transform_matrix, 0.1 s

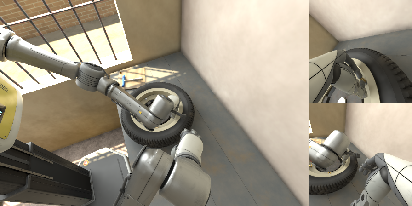R 567 -289 256, -17 30 -94, 87 50 0, 80, tips 11 2 134, 25 99 135, 7 99 135, -11 100 131. L 677 -64 84, 0 1 -100, -72 -70 0, 0, tips 18 -39 122, 19 -62 124, 7 -48 70, -11 -45 62. Base. Camera 481 -449 768, 15 58 -80, 91 -40 -12
right matrix: -0.468 0.867 -0.169 0.567 0.815 0.497 0.297 -0.289 0.342 0.001 -0.940 0.256; gripper: 0.080; thumb: 0.011 0.002 0.134; index: 0.025 0.099 0.135; middle: 0.007 0.099 0.135; ring: -0.011 0.100 0.131
left matrix: 0.697 -0.717 -0.002 0.677 -0.717 -0.697 0.006 -0.064 -0.006 -0.003 -1.000 0.084; gripper: 0.000; thumb: 0.018 -0.039 0.122; index: 0.019 -0.062 0.124; middle: 0.007 -0.048 0.070; ring: -0.011 -0.045 0.062
base: 0.000 0.000 0.000

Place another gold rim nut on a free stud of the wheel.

right matrix: -0.468 0.867 -0.169 0.567 0.815 0.498 0.297 -0.289 0.342 0.001 -0.940 0.256; thumb: 0.011 0.003 0.134
left matrix: 0.698 -0.716 -0.003 0.676 -0.716 -0.698 0.005 -0.063 -0.006 -0.002 -1.000 0.078; thumb: 0.019 -0.044 0.120; index: 0.019 -0.059 0.122; middle: 0.007 -0.048 0.069
